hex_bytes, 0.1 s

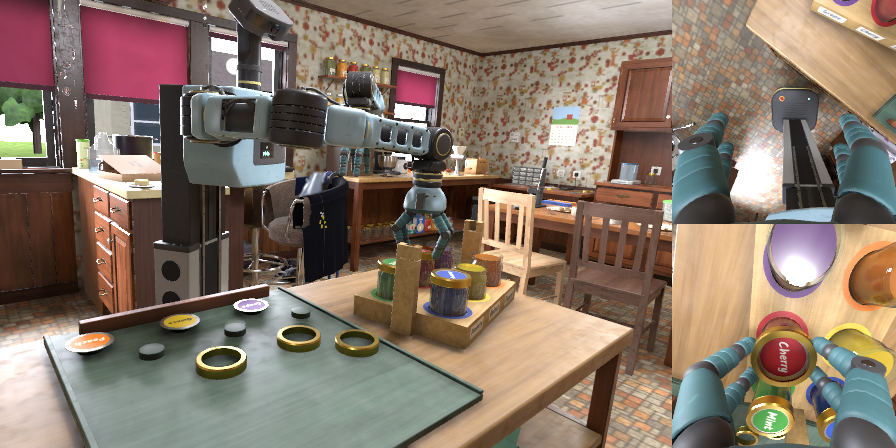R 194 222 918, 0 100 1, 91 0 -42, 56, tips 19 -36 131, 19 36 131, -19 35 131, -19 -36 131. L 56 82 1198, 0 100 0, -27 0 -96, 112, tips 19 66 131, 19 -66 131, -19 -66 131, -19 66 131. Base. Camera 340, 1 19 98, 100 -5 0

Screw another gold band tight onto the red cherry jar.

8017FB800800800800A428008008008008008008008008008008008007FB8037FE800800800000800800800800800800800800800800800800800800800
